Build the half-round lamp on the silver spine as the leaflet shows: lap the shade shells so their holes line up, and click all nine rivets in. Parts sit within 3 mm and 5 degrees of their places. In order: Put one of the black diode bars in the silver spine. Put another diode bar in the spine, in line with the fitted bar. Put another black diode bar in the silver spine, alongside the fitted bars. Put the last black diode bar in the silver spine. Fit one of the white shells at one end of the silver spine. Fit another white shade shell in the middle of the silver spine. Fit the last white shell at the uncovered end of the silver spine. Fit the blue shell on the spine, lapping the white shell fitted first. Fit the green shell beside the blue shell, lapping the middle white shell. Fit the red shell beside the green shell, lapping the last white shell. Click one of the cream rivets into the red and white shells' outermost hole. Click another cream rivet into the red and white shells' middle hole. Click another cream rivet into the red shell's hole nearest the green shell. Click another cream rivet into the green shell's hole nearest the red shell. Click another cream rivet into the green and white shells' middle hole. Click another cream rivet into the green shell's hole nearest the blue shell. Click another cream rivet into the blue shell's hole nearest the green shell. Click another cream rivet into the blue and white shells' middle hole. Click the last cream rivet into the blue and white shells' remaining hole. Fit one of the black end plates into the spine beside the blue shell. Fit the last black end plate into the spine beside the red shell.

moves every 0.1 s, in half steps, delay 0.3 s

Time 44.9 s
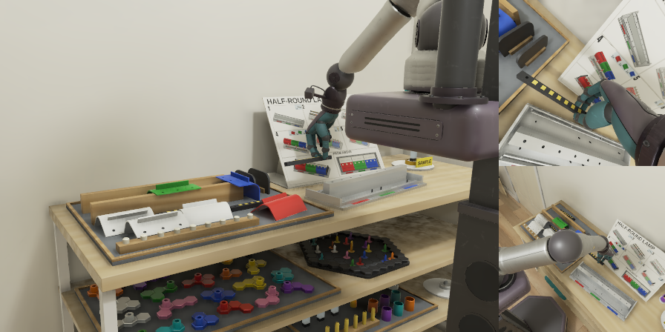C513 R560565580520594472444534576009t516533625i524557625m506557625r490543556l478542551e615446530

R528586497
R512566496
R504538497
hold
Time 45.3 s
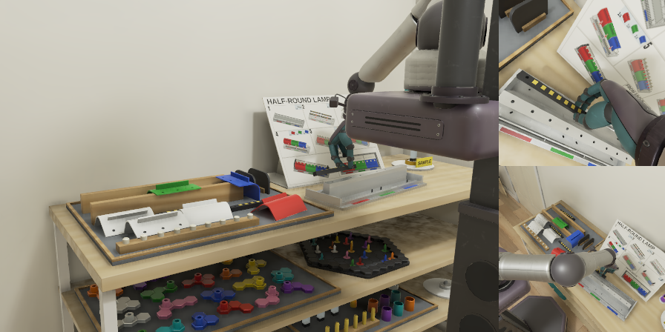C513 R574573580524591466442541570009t516533625i524557625m506557625r490543556l478542551e622454531

hold
hold
hold
hold
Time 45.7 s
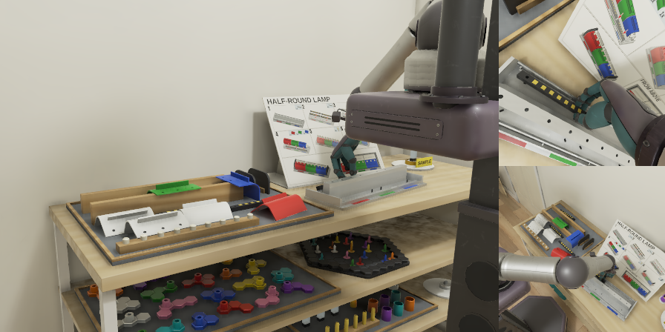C513 R576582579525591466442542570009t516533625i524557625m506557625r490543556l478542551e621459534

hold
R497498496
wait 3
R500500498
hold
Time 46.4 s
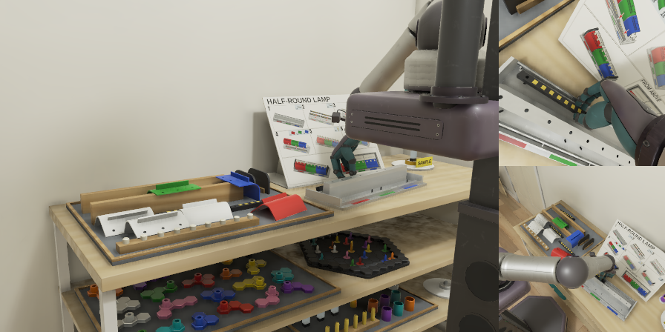C513 R575582579525591466442542570009t516533625i524557625m506557625r490543556l478542551e621459534

hold
R500498498
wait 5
R499492496504496501500
R499486494506494501500
R499486492506494501500
R499490494
